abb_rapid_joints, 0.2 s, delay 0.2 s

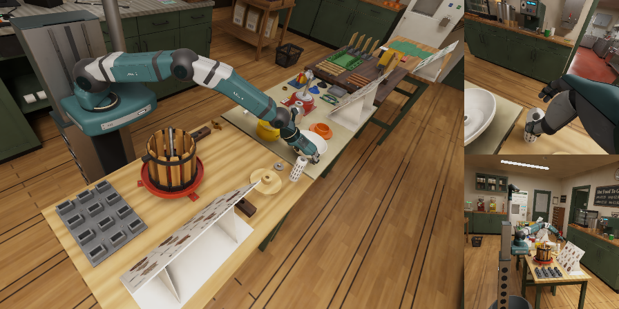R joints -32 66 50 18 43, 732 468 940, 1 49 -87, 100 -1 0, 59, tips 15 10 125, 21 84 125, 4 84 125. Torso joints 649. Base. Camera 877 -295 1585, -38 59 -71, 75 65 13
MoveAbsJ [-32.5,66.1,50.1,17.8,43.0], vmax, fine, tool0;
g_MoveTo 58.6;
Set_thumb [14.9,10.2,124.6];
Set_index [21.2,83.5,125.3];
Set_middle [3.9,83.9,125.4];
Set_torso [649.3];
Set_base [0.0,0.0,0.0];

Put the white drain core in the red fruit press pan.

MoveAbsJ [-32.5,69.7,48.8,15.4,43.0], vmax, fine, tool0;
g_MoveTo 58.8;
Set_thumb [15.0,9.9,124.7];
Set_index [21.1,83.8,125.3];
Set_middle [3.8,83.5,125.4];
